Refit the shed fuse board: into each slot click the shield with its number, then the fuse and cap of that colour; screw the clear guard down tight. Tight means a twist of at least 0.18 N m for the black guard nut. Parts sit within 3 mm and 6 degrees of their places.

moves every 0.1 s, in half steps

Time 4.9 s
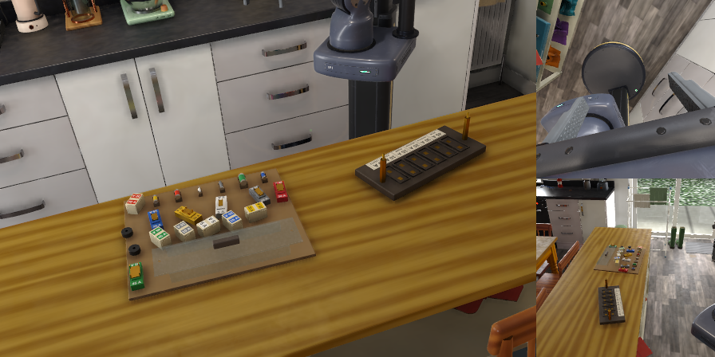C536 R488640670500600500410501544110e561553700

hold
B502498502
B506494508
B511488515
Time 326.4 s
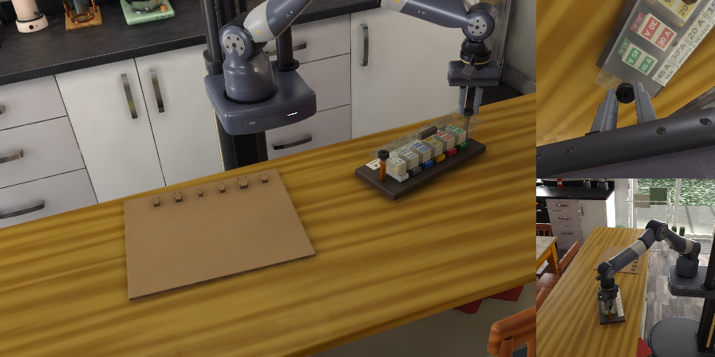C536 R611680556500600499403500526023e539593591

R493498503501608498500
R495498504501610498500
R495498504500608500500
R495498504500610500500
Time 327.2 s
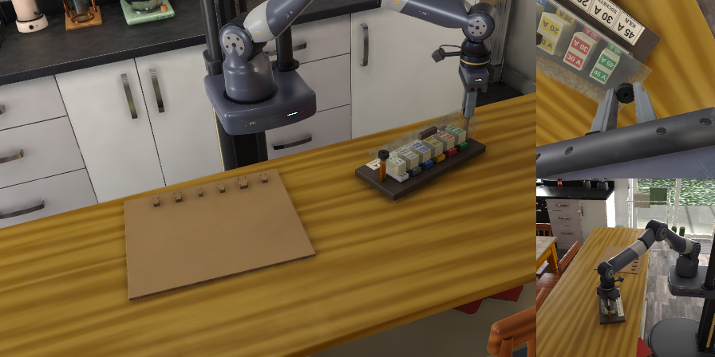C536 R611680557500600500516500599023e539593591

hold
hold
R494498501500500500510
R494498501500500500508
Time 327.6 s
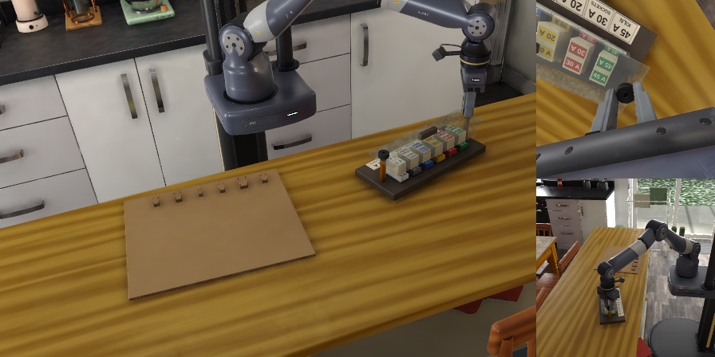C536 R611680557500600500521500598024e539593591

hold
R499498502
R499498502500496500500
R499498502500476500500
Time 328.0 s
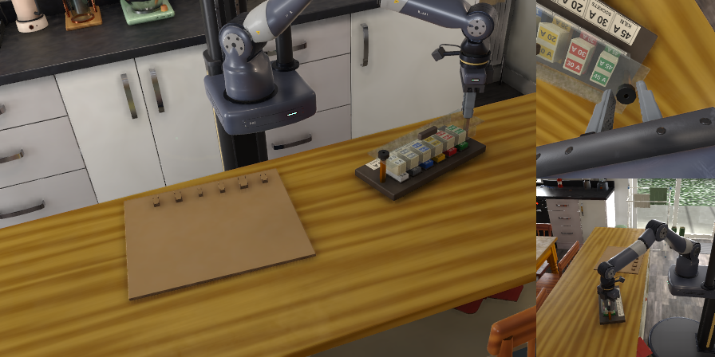C536 R610680557500600500520500598031e539593591

R497498501500452500500
R497498501500426500500
R497498501500404500500
R499498502500394500500
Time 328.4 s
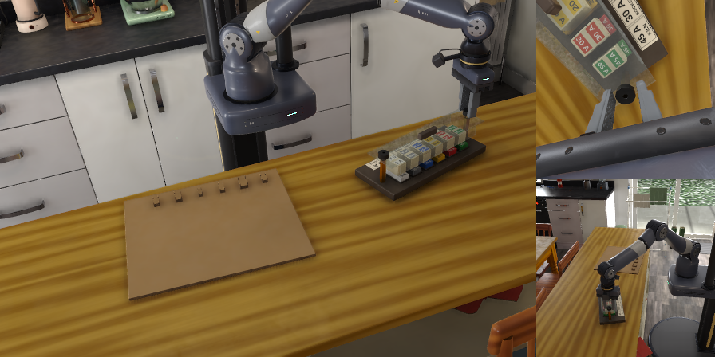C536 R610680557500600500467500594031e539593591

R499498502500392500500
R497498501500390500500
R497498501500392500500
R497498501500392500500
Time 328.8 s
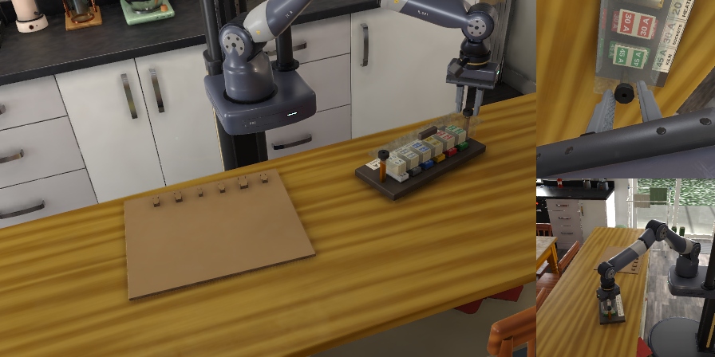C536 R610680557500600500408500540031e539593591

R497498501500392500500
R497498501500392500500
R497498501500392500500
R499498502500392500500
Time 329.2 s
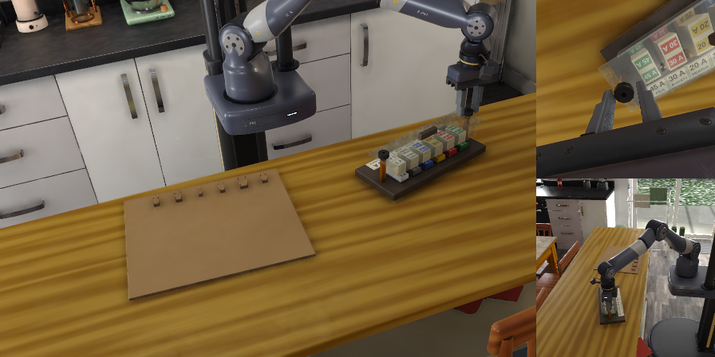C536 R610680557500600500408500460031e539593591

R499498502500392500500
R497498501500392500500
R497498501500392500500
R497498501500392500500
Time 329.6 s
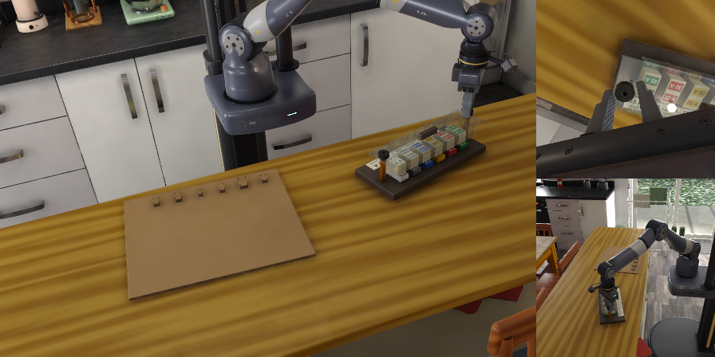C536 R611680557500600500467500406031e539593591

R497498501499392502500
R497498501499394502500
R499498502500394500500
R499498502500392500500
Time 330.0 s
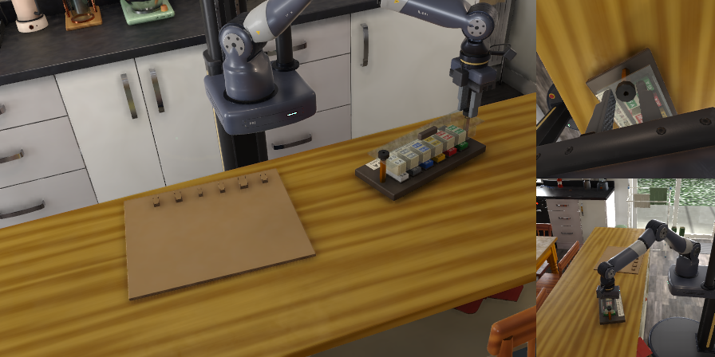C536 R611680557500600500547500412031e539593591

R497498501500392500500
R496498502500392500500
R497498501500392500500
R497498501500394500500
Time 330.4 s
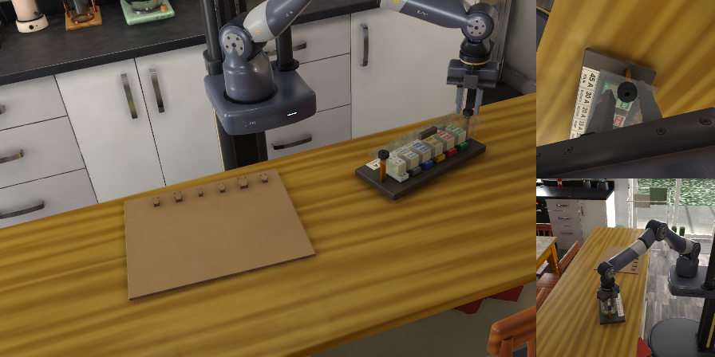C536 R611680557500600500597500474031e539593591

R497500501500392500500
R497498501500392500500
R499498502500396500500
R499498502500414500500
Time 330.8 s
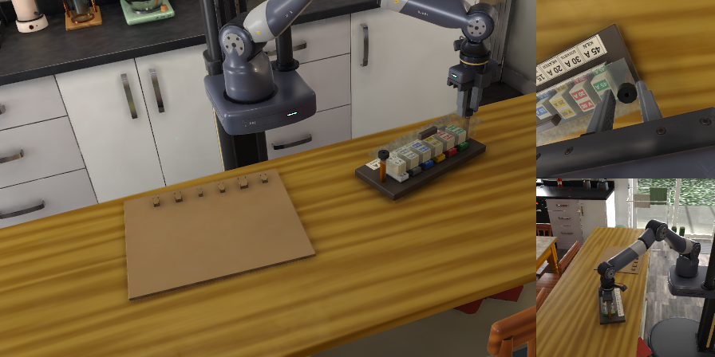C536 R611680557500600500585500553031e539593591

R497498501500440500500
R497498501500468500500
hold
hold
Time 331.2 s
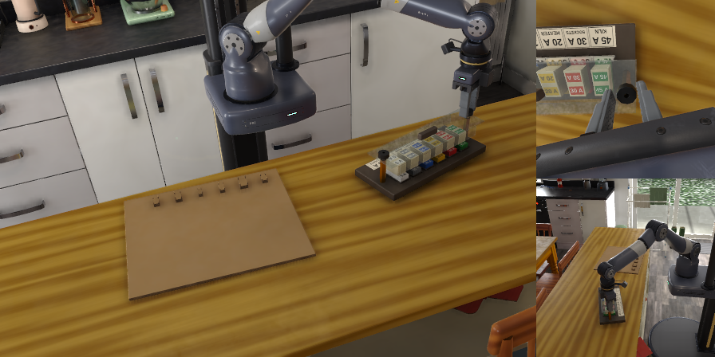C536 R611680557499600500566500575031e539593591

R497498501498500499469
hold
hold
hold
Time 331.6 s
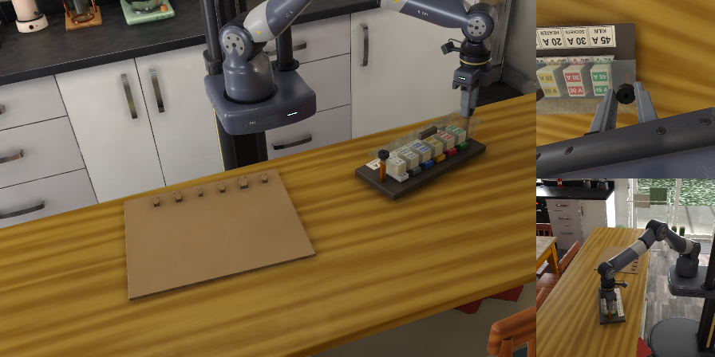C536 R611681557500600500566500575025e539593591

R497498501500504500500
R497498501500524500500
R497498501500548500500
R496498499500574500500
